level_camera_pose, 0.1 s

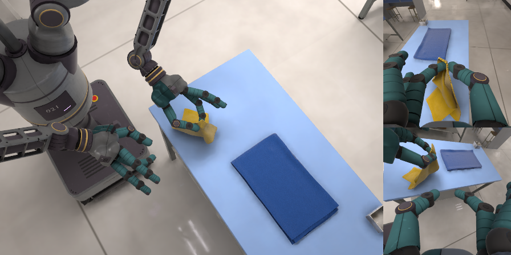R -232 1353 457, 80 60 5, 26 -27 -93, 45, tips 0 -38 232, 37 164 206, 0 36 235, -37 164 207. L -43 1397 582, 62 48 -62, -73 9 -68, 0, tips 0 15 233, 37 -125 232, 0 -12 236, -37 -124 232. Camera 2396, -4 93 37, 100 5 0
R442838364580560505526473407045t500500500i500500500m500500500r500500500 L489849395562548438427509432000t500500500i500500500m500500500r500500500

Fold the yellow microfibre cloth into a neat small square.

R441839364582558505524474406045t500499500 L491847394562551440427509432000t500482492m500528487
